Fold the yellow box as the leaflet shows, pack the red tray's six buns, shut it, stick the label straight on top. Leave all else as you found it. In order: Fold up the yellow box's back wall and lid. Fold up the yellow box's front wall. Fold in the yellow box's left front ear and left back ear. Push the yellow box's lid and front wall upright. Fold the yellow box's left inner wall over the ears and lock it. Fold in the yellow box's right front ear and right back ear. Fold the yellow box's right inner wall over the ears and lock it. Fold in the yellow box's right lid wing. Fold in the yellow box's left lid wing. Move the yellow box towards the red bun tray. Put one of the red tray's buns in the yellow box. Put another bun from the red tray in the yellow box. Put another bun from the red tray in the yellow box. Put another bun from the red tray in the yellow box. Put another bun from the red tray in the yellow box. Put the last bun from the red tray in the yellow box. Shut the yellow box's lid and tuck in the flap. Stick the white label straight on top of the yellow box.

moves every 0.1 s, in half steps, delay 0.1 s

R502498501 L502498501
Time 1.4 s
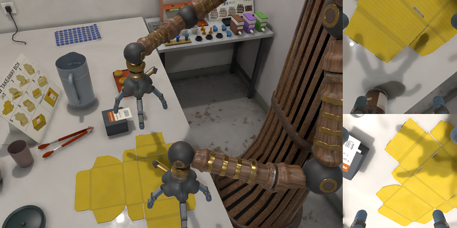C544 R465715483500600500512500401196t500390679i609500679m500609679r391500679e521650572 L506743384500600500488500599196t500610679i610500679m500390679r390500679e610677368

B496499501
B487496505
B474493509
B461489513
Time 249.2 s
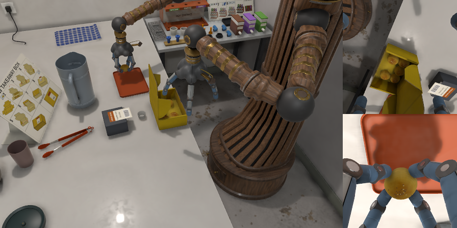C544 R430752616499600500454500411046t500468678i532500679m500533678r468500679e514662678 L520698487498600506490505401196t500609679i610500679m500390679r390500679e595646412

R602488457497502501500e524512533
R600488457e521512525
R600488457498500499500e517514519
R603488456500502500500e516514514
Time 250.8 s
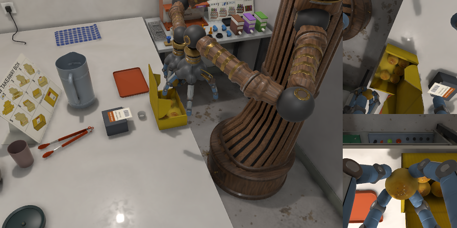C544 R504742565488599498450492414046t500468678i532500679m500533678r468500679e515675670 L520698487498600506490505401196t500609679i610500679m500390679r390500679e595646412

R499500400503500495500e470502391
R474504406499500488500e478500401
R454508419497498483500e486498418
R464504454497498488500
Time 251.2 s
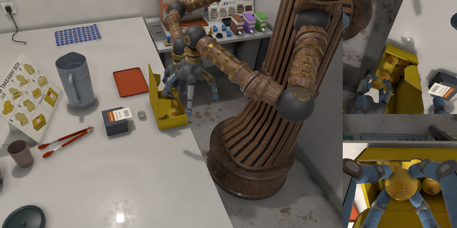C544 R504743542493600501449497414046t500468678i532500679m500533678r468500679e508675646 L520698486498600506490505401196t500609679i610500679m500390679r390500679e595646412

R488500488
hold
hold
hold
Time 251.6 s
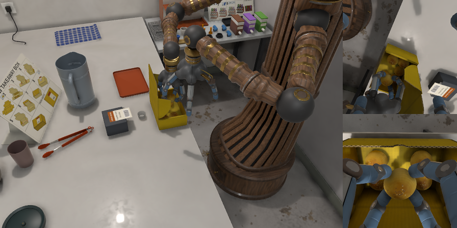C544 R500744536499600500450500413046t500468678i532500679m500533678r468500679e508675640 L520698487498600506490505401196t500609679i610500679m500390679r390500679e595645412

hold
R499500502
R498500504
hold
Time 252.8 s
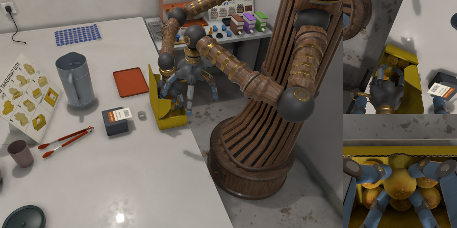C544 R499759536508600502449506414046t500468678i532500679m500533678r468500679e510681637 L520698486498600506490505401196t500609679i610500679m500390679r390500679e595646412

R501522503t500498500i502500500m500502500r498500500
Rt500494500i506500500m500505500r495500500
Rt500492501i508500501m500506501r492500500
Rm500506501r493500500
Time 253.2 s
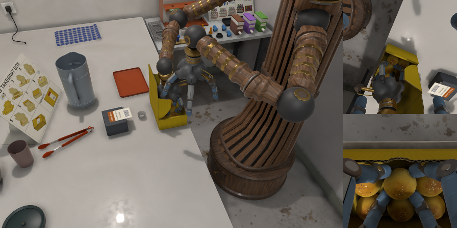C544 R499764536510599503449507414049t500466679i534500679m500535678r466500679e512683636 L520698486498600506490505401196t500609679i610500679m500390679r390500679e595646412

Rt500497500i506500500m500505500r494500500
Rm500504500r497500500
Rm500503500r499500500
R502494501i502500500
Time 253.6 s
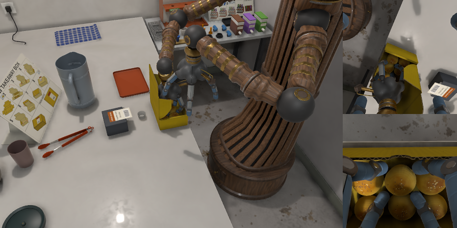C544 R499764536510599502449507414061t500460679i541500679m500541679r459500679e512683636 L520698486498600506490505401196t500609679i610500679m500390679r390500679e595646412

R502478501499500502500
R501458503499500506500i500500501m499500500
R500448504498500508500i498500500m500499500
R501444503498500508500
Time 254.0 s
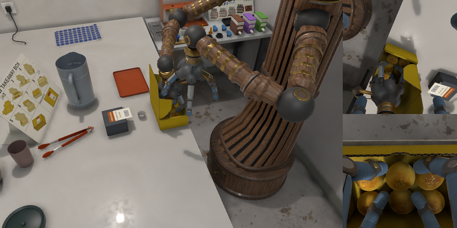C544 R499760536508600502449506414063t500460679i543500679m500542679r459500679e511682637 L520698486498600506490505401196t500609679i610500679m500390679r390500679e595646412

R503434504497500512500e485468508
R509430509498500514500t500497500i501500500m500501500r498500500 L499498506500498500500i499500500m500501500r501500500
R529450538499500517500 L491494524498484499500t500498500i496500501m500504501r504500501
R544478570500500518500t500497500i502500500m500502500r498500500 L482490542496470498500i498500500m500502500r502500500
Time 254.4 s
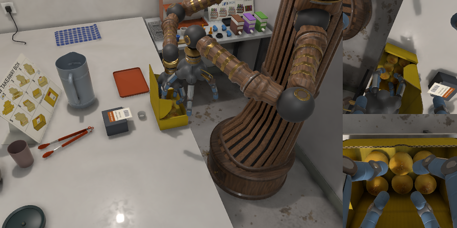C544 R500746536499600500449499414062t500460679i541500679m500541679r459500679e508676640 L520698487498600506491506401196t500610679i610500679m500391679r391500679e595646412

R538492589500500513500e515500580 L479488554496464498500i497500501m500502501r503500501
R520496593498500508500r499500500e520496589 L478490556496464498500t500499501m500502501
R501500596e527498597 L477490553496464498500t500501500i501500500m500500499r500499500e443476531
R490502595496500498500e536498601 L478490551498464499500t500499500i499500500m500502500r502500500e447448528
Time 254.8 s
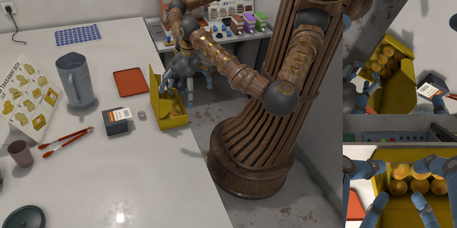C544 R506742553487599499449492414067t500457679i543500679m500543679r457500679e511676659 L515696497499600503517503401195t500607679i606500680m500393680r394500680e583644417

R485502584489500495500e546502604 L479490550498464499500t500499499i501500499m500499499r500500499e448452531
R480502570482498491500e557508600 L476490551498464499500t500499500i499500500m500501500r501500500e444478538
R478504556476498486500e565516593 L467496555498464499500t500498500i498500500m500503500r501500500e441494545
R475504548472498485500 L459500558497464501500t500496499i497500499m500503499r503500499e438496552
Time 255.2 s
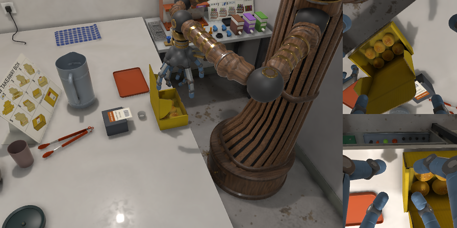C544 R503743571491599490450487415067t500457679i543500679m500543679r457500679e522676682 L509694508500600501544501410193t500606679i606500680m500394679r395500679e571635424

R475504543469498485500 L456504556497466501500t500496499e442498552
R471504537468498487500 L456502556499466502500t500496499i497500499m500502499r503500499
R459512512468498487500 L457502557499464502500t500499501i498500501m500503501r502500501
R448522480469498485500 L457504557497464501500t500499501i497500501m500504501r503500501
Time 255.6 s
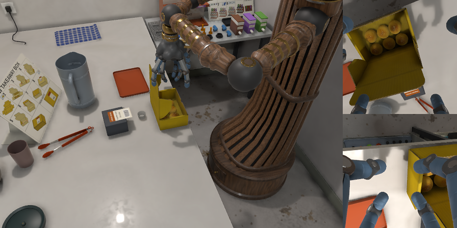C544 R497744580502595468449473418067t500457679i543500679m500543679r457500679e537681698 L499695520500600499567499426185t500602678i602500679m500398679r398500679e558634436

R436526457471498486500 L455504554497464501500i499500500m500501500r501500500
R435526450473500487500 L458504551499466502500t500499500i497500500m500503500r503500500e457494557
R461516466484500492500 L477500531501480503500t500499500e478496532
R491504487 L496496509i501500500m500501500r501500500
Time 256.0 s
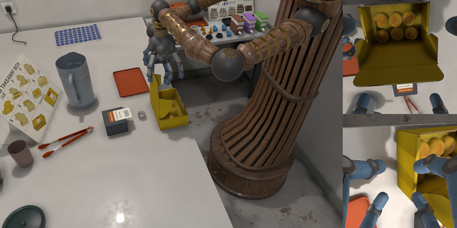C544 R483749572514584448446462425067t500457679i543500679m500543679r457500679e538690692 L489696533502600497585497448180t500601679i600500679m500401679r401500679e547633449

Lt500498500i498500500m500502500r502500500
Lt500499499i501500499m500498499r498500499
hold
Lm500497500
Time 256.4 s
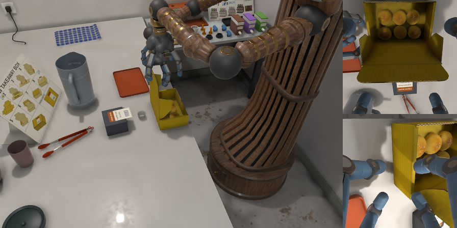C544 R482750571514583446446461426067t500457679i543500679m500543679r457500679e538690690 L488696534500600497586498449176t500599679i598500679m500403679r403500679e546633450

R501498498 L502500496r499500500
R502498496 L503500495
hold
hold
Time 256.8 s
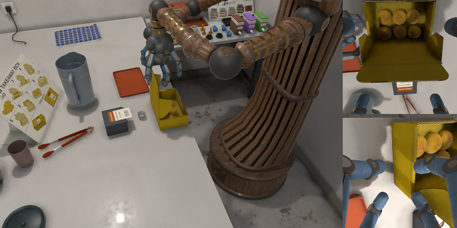C544 R482750570514583446446461426067t500457679i543500679m500543679r457500679e538690690 L488696534500600497586498449180t500599679i600500679m500400679r400500679e546634450

hold
R505510494496498500500e499520493 L506510496
R505522489492496498500 L510524494503498499500
R504522491 L512528493504498500500
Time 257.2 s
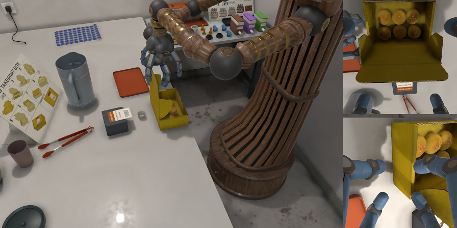C544 R482751570514582445447460426067t500457679i543500679m500543679r457500679e538691690 L488697533500600497586498449180t500599678i600500679m500400679r400500679e547635449

R503516495 L518524495504498502500
L548516505
R504506500 L578508517e516514481
Ri499498500 L589510522e515514483
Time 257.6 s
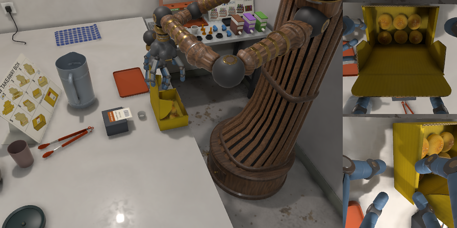C544 R482754569516580443447458426069t500457679i544502679m501545679r457500679e539694688 L493703533500600499587500451180t500599678i600500679m500400679r400500679e549640446

Ri498497500m498498500 L591518523501500498500e513520486
L587528521e511526492
Ri498496500m497497500 L584536520m501501500e509530495
L581544521e508532497
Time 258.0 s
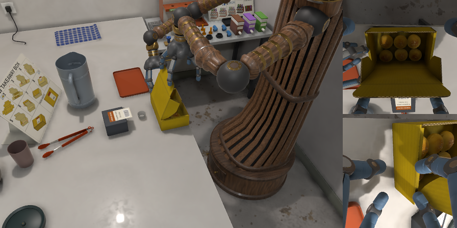C544 R483754569516580442447458426069t500457679i544502679m502545679r457500679e540695688 L513707539499600500587500451181t500599678i600500679m499399679r400500679e553644443

Rm496497499 L576552518m501502500e508538502
Ri497496500m496497499 L569560517e508540502
L564566515m502503500
Ri496496499m500499500 L556572513
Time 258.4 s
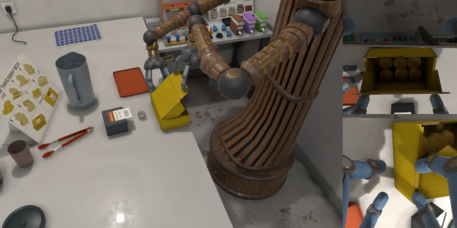C544 R483754569516580442447458427067t500457679i545501679m499543679r457500679e539695688 L529718543500600500587500451181t500599678i600500679m499399678r400500679e554651443

Ri495496499m502501500 L549578510
L539584507m502504501
R501500498505500503500t500498500i496495499m501503500r498500500 L531584506e515546505
R500476496517500506500 L521572503e512534503
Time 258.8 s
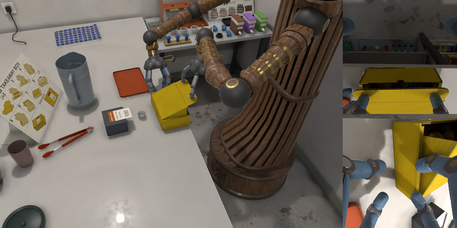C544 R483754569516580443447458427066t500457679i546501679m500542679r457500679e539695688 L539736546500600500587500451181t500599678i600500679m500399678r400500679e557663444

R497450488530498507500t500497500i497496498m500504500r497500500 L511554501m501504501
R492450474536498504500t500495500i504501499m500506500r495500500 L505528498m500503501
R491466463538496500500t500498500i505503500m500503500r497500500 L503508499
R492476456536496499500t500493500i510503501m500507500r493500500e411430416 Lm499501501
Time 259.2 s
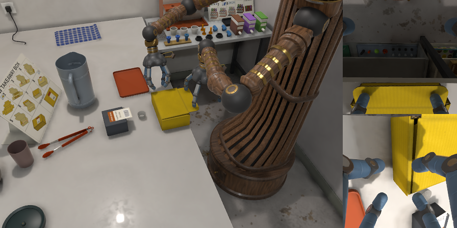C544 R481747566514590459448471419074t500453679i543497678m500546679r454500679e527684684 L542748547500600500587500451178t500599678i600500679m502402679r400500679e560669445

R493478455533498500500t500498500i505502501m500502500r497500500e422434408
R500486449528498498500t500493500i509501501m500507500r493500500
R508494442525498494500t500498500i503501500m500503500r498500500 Lm499499500
R509500440523498493500t500493500i508500500m500508500r493500500 L503500499
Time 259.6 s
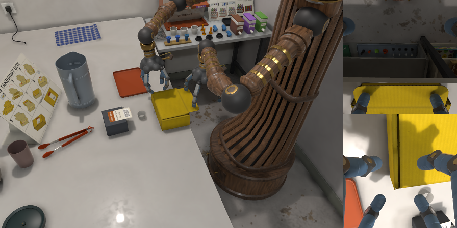C544 R480743557516597482450493414084t500448679i551500679m500551679r448500679e511671665 L542748547500600500587500451178t500599678i600500679m501402680r400500679e559669445

R509500440520498494500t500498500i502500500m500502500r498500500 Lm499499499
R509500440520496494500t500493500i507500500m500507500r493500500e473474394
R511504439519498493500t500498500i502500500m500502500r497500500e479478390
R516518434513498495500t500493500i507500500m500507500r492500500 Lm499499500
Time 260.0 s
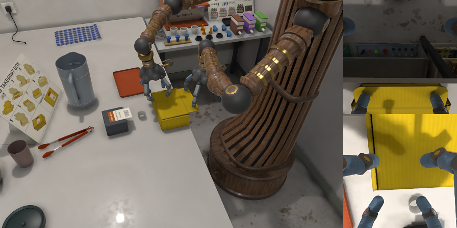C544 R482744544522598500452510413095t500443679i557500679m500557679r443500679e504665642 L542748546500600500587500451179t500599678i600500679m500401679r400500679e560669445

R518536433507498499500t500490500i511500500m500511500r489500500
R518540458m500510500
R511534485 L502502501
R505518503 L505522504
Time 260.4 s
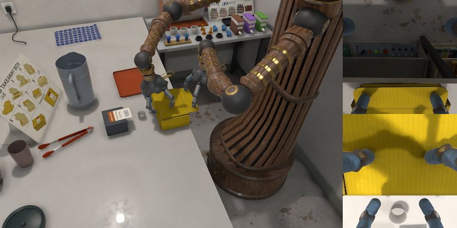C544 R485750531524597507453518414115t500432679i567500679m500567679r433500679e504667624 L542748546500600500587500451180t500599678i600500679m500400679r400500679e559669445

L506542505
L512552503m501500500
L514558502
Rt500499500 L511560501r505501502e515526501
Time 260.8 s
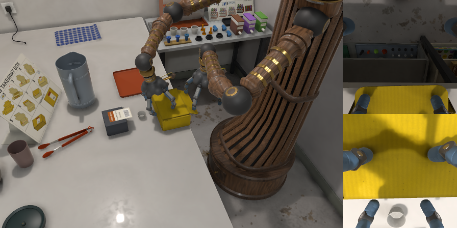C544 R486752531525597506453518413119t500431679i571500678m500569679r431500679e504668624 L543755547499600499587500451180t500599678i600500679m499400679r397499677e560673446

R501506503502500501500i498501501 L504552500e514520498
R499500502505500489500 L488520497r503498501e507504494
R497492501508500477500 L477484493r500497500
R494484499509500471500 L475460493r498498500
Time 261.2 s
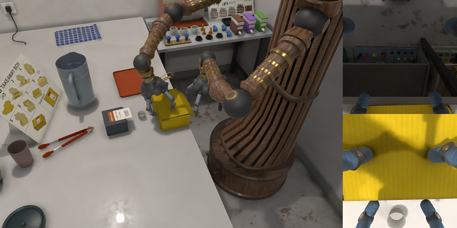C544 R486752531529595508454521414120t500430679i569501679m500569679r430501679e505668621 L544764547500600499587500451180t500599678i600500679m500400679r403502680e562676447

R496482498508500469500i500499500r503498500 L478450494501500503500r497496499
R498482499508500469500m503498500r504496500 L480450495500500504500r496496499
R498484499509500471500i501499500r505496500 L479452497499500506500m497497499r496495499
R498488499507498477500m505497500r506495499 L472460493498500508500m496497499r495495499
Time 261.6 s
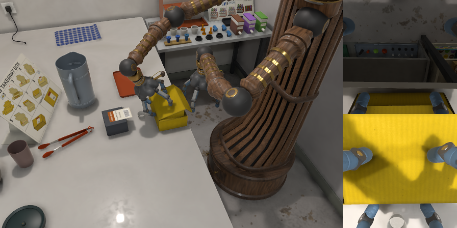C544 R484748531550585514460537416122t500430679i570500679m497572679r426503679e507667606 L539755545499600500587500451177t500599678i600500679m502402679r404502680e561672445

R502492501505498485500r507495499 L464468492497502512500m496496499r494495498e487470498
R505496503503500493500t500502500i498500500m503497500r503497500 L456484490497502512500r494495498e488476501
Rt500501500i500501500m501498500r503499500 L451500490497500512500m497495499r493496498e493486501
Ri499501500m500498500 L464506492498500510500r493496498
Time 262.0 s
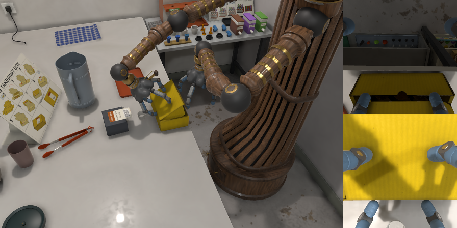C544 R483746530561577517466545417121t500430679i570499679m501571679r429500678e510665592 L532749543493600498587505450178t500599678i600500679m500402679r403500679e559667445

Rt500499500r503499500 Lm498495499
Ri499502500m499499500 Lr493497498
hold
Rm499500500 Lr494499498
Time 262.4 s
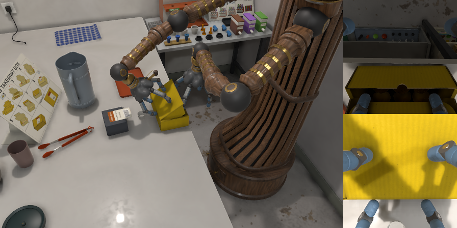C544 R483746530562577517466545417120t500430679i571499678m500570679r430500679e510665592 L527750542489599497587508451179t500599678i600500679m498400679r401498679e558666444

Ri498502501 Lm500496498
Lm501496498
R506508505499500511500r502500500 L502500501497500505500r494500498
R511514505497500521500i497502501e481506559 L507502503498500510500r494500499
R514520509494498526500i496503501r500501500e480508575 L508502506496502514500m501495499
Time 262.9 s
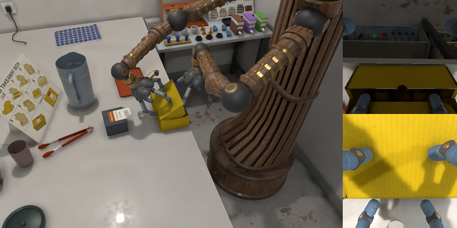C544 R483746530559579516464543417120t500430679i572498678m500570679r432499679e509665595 L528751542488599497587509451179t500599678i600500679m499401679r401499679e558666445

R514526509493498528500t500501500i494505501r499500500e486512571 L506500505495502515500t500499500i498500500m500497499r496500499
R514532507496500527500i492507501e492514558 L513492506498500510500t500497501i495500501m500502500r501499500
R513536506496500527500t500504500i490508501e496516551 L523482507500500504500t500493501i490500502m498508501r506498500
R511538505496500527500t500505501i488509501r499500500e497514549 L527474508499500502500t500488502i482500503m497516502r515497501
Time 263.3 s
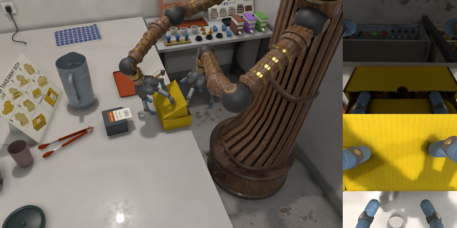C544 R485747531547587512460534415124t500426678i577495678m500570679r431500679e506665608 L531753543485599496586511451172t500598679i597500679m504406680r406504681e559668446

R511540505495500529500t500507501i486510501 L529474509500500500500t500495501i492500501m496506500r506496500
R513538506493500528500t500506501i488509501 L523472507500500500500t500497500i496500500m497503499r501496499
R508516506495500524500t500501500i494504501 L515474505500502496500t500497499i498500499m499502499r500498499
R505504504497500516500t500498500 L512474503499502493500t500494500i495500500m500505500r504499500
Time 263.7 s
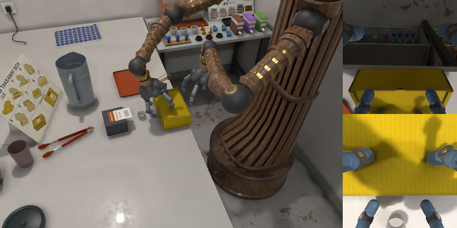C544 R486753531534594509455524414118t500432679i566503679m500570679r431500679e505668617 L537748545487599497586510451155t500590680i586500681m500415680r414501681e559668445

Ri497501501 L508476502502500492500t500501499i504500498m500496498r496500498
R499482502i498500501 L504478502502500492500t500502499i505500498r495500498
R495442502502500505500t500501500i497498500m500499500r501500500 L500480500t500501499i503500498m500495498r497500498e495484497
R498426508499500511500t500503499i498496499m500496500r504500500 L500482500501500498500m500499500
